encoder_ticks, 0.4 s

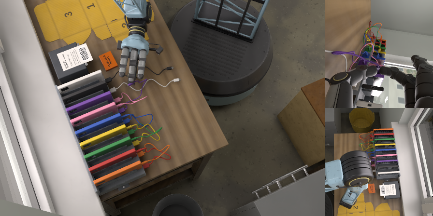R joints 32 73 -9 123 -54 -103 -13, 624 -194 837, 95 30 -6, 3 11 99, 4, tips 0 -16 158, 30 96 176, 0 11 161, -30 94 176. Torso joints 562. Camera 1074 107 2052, -31 -13 -94, -38 92 0
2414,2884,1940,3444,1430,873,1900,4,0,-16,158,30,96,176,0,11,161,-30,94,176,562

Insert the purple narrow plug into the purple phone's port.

2469,2891,2030,3416,1493,923,1968,0,0,-1,149,30,96,176,0,-13,144,-30,95,176,563
